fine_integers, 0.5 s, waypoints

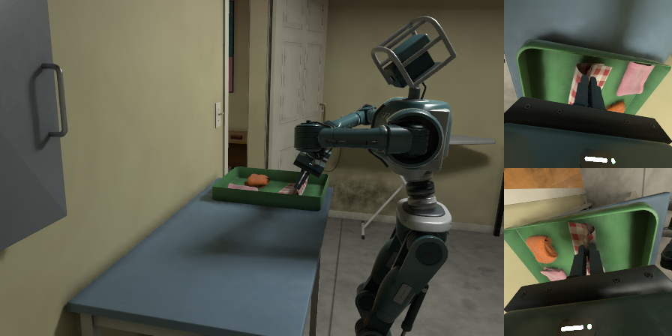R 408 -265 82, 41 0 -91, -91 1 -41, 7. L 416 -11 84, 42 0 -91, 91 -2 42, 4. Base. Camera 222 1588 561, 22 -94 -25, -97 -24 2
40762,-26502,8217,-19760,19970,-4191,719,41646,-1079,8428,20001,19652,4331,381,0,0,0

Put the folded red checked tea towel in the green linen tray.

38692,-26473,3689,-20463,20696,-3026,697,39525,-1025,3832,20732,20370,3169,632,3,-5,-1
